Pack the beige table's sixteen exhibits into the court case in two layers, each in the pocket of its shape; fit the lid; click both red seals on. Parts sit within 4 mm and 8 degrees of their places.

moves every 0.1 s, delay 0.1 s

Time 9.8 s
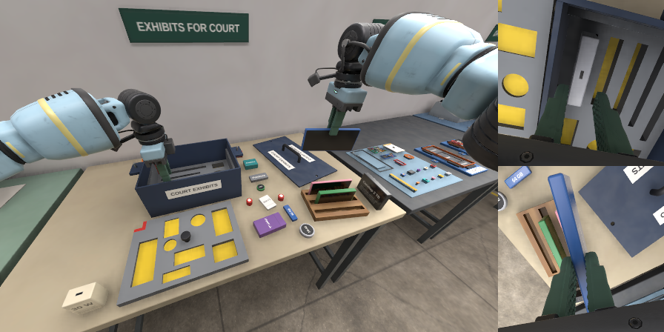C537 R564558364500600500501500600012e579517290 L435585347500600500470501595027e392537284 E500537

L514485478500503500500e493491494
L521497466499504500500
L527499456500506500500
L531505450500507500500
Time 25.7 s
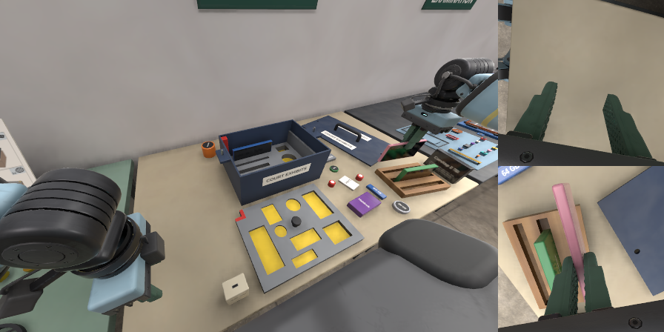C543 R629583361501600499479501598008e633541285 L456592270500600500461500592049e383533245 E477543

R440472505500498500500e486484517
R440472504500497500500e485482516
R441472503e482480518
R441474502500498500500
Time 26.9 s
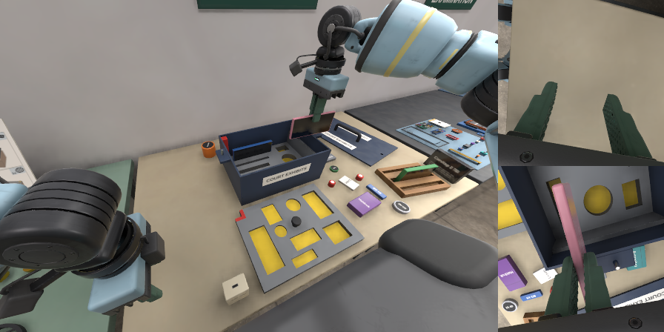C543 R547563367501600499468501595008e601521311 L456592270500600500461500592049e383533245 E477543

R437512503e454498516
R439518503500498500500
R442521503500497500500
R447521503
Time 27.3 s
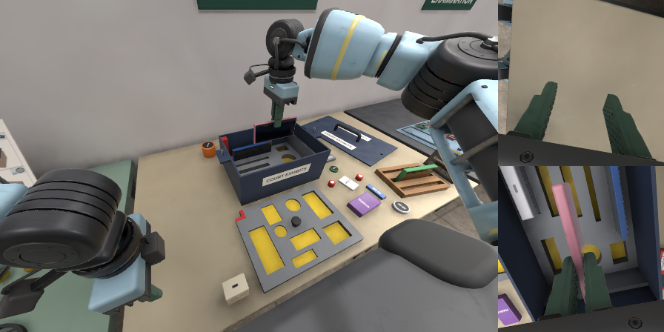C543 R519569368501600499465502594008e579520319 L456592270500600500461500592049e383533245 E477543

R461523502501498501500
R477526501
R490530501
R497532501
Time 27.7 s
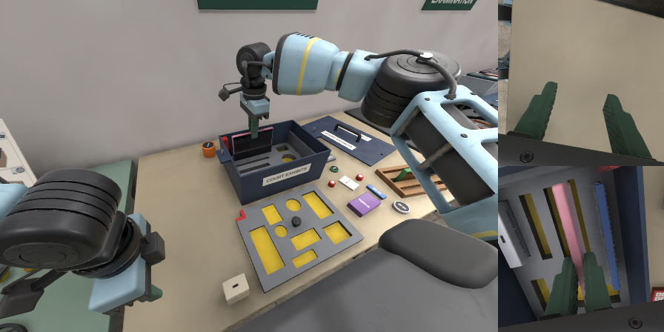C543 R504580369501600499463501593008e565525322 L456592270500600500461500592049e383533245 E477543

R500526500
R501517500
R500508500
hold
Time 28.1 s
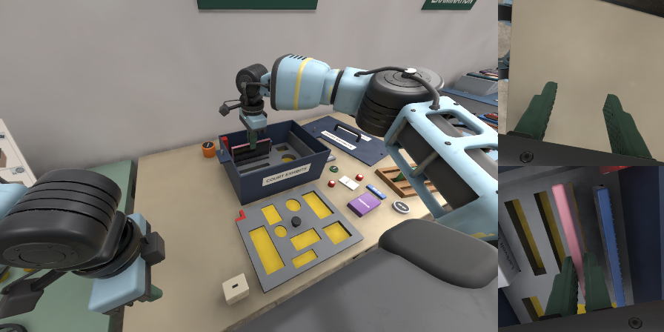C543 R504591369500600500463501593008e564531323 L456592270500600500461500592049e383533245 E477543

hold
hold
R501504500499500502500
R502509500498500504500
R502510501e505504500
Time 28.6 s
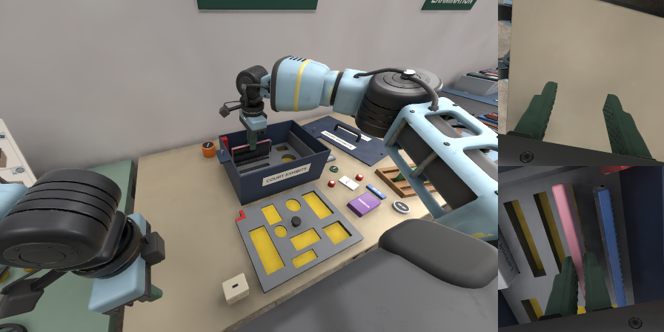C543 R504592369499600499463501593008e565532323 L456592270500600500461500592049e383533245 E477543

R501508501e501502500
R501504500500500501500e501501501
R502502500500500500500e502500500
R501502500501500498500
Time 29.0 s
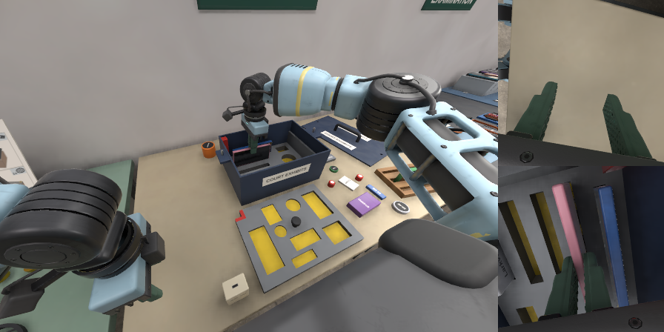C543 R504595369496600498463501593008e566533323 L456592270500600500461500592049e383534245 E477543

R499503500502500496500
R499503500501500496500
hold
hold
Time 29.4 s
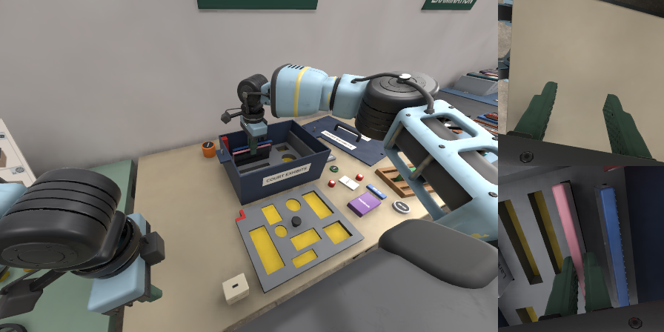C543 R504596369501600499463501593008e564533323 L456592270500600500461500592049e383533245 E477543

R501500500
L500500500
R501503500
R500507500
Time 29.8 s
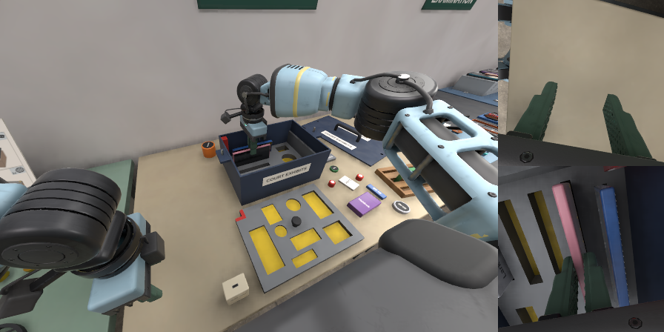C543 R504596369501600499462501593008e564533323 L456592270500600500461500592049e383533245 E477543

R500509500
R500508500
R500505500
R500504500501500500510
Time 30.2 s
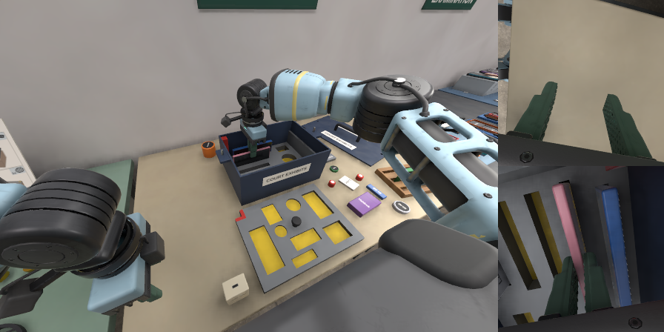C543 R504600369501600499463501593008e564535324 L456592270500600500461500592049e383533245 E477543

R500502500500500500506
R500500500500500500500
hold
R500500500
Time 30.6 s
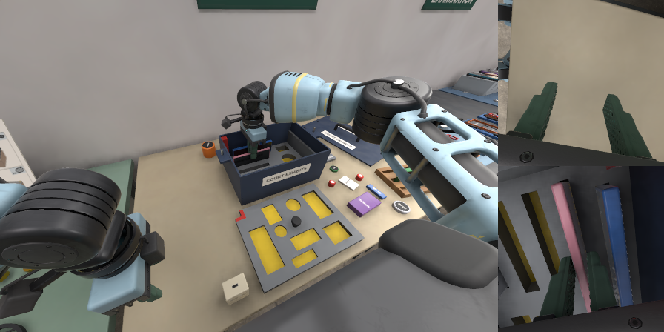C543 R504601369501600499463501593014e564535324 L456592270500600500461500592049e383533245 E477543

hold
R500498500
R500489500
R502478500500501500500
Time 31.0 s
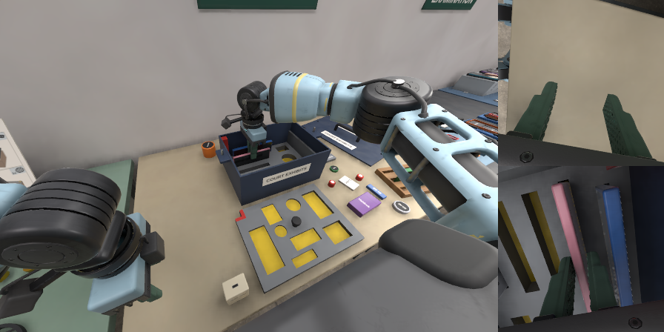C543 R504600369501600500463501593014e564535324 L456592270500600500461500592049e383533245 E477543

R509474499500503500500
R518475498500506500522
R533479498500512500500
R547483497499517500500
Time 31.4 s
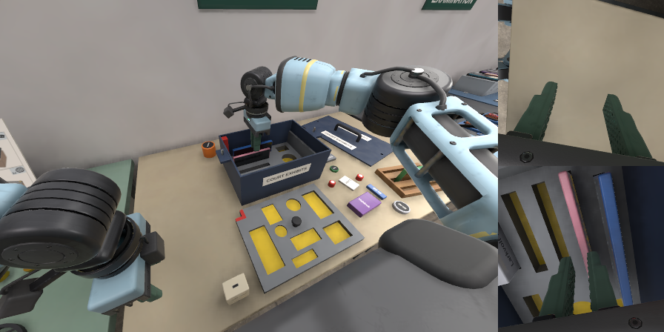C543 R508590369501600500467500594021e569530323 L456592270500600500461500592049e383533245 E477543

R556484495499520500500e549491488
R560482495500522500500e550489484
R561482495500522500500
R562484496499523500500
